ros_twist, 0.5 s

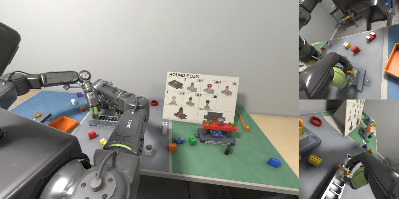R 516 39 946, 0 0 -100, 31 -95 0, 24, tips 14 27 124, 24 66 125, 6 66 125, -10 41 63, -22 40 56. L 469 212 947, 1 0 -100, 54 84 0, 25, tips 15 -27 124, 23 -67 125, 7 -67 125, -10 -41 62, -21 -39 56. Base. Camera -27 -326 1463, 79 31 -52, 37 -93 2

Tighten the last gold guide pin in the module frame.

right_twist: {linear: {x: 0.000, y: 0.002, z: 0.002}, angular: {x: 0.01, y: -0.02, z: 1.30}}
right_gripper: {position: 0.023}
right_thumb: {thumb_x: 0.000, thumb_y: 0.000, thumb_z: 0.000}
right_index: {index_x: 0.000, index_y: 0.000, index_z: 0.000}
right_middle: {middle_x: 0.000, middle_y: 0.000, middle_z: 0.000}
right_ring: {ring_x: 0.000, ring_y: 0.000, ring_z: 0.006}
right_little: {little_x: -0.001, little_y: -0.001, little_z: 0.006}
left_twist: {linear: {x: 0.000, y: -0.002, z: -0.001}, angular: {x: 0.00, y: 0.01, z: 1.32}}
left_gripper: {position: 0.024}
left_thumb: {thumb_x: 0.000, thumb_y: 0.000, thumb_z: 0.000}
left_index: {index_x: 0.000, index_y: 0.000, index_z: 0.000}
left_middle: {middle_x: 0.000, middle_y: 0.000, middle_z: 0.000}
left_ring: {ring_x: 0.000, ring_y: 0.000, ring_z: 0.005}
left_little: {little_x: 0.000, little_y: 0.001, little_z: 0.005}
cmd_vel: {linear: {x: 0.000, y: 0.000}, angular: {z: 0.000}}
